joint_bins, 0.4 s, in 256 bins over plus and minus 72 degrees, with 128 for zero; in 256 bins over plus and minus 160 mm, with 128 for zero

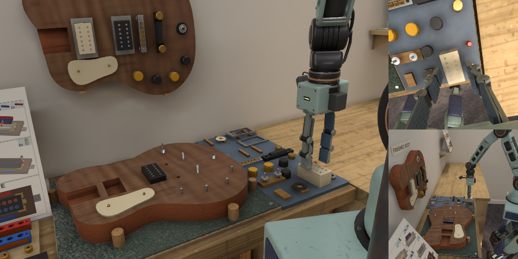R joints -1 24 -14 124 10 34 -42, 415 -78 71, 0 0 -100, 36 -93 0, 48. Torso joints 392. Base. Camera -209 281 412, 93 -11 -36, -13 -99 -5

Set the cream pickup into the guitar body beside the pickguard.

129 132 130 129 130 124 127 89 128 128 128 128
